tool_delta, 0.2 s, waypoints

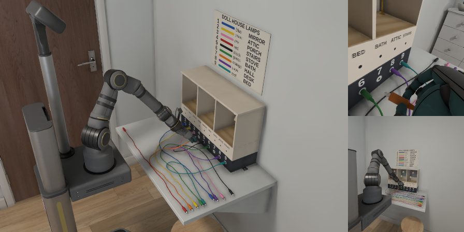R 96 1087 1469, 35 86 38, 65 7 -76, 2, tips 16 28 90, 16 47 91, 6 38 52. Base. Camera 1189, 0 54 84, 100 0 0

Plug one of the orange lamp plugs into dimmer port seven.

R501540535493501511498t502514493i503487492m500500500 B500500500
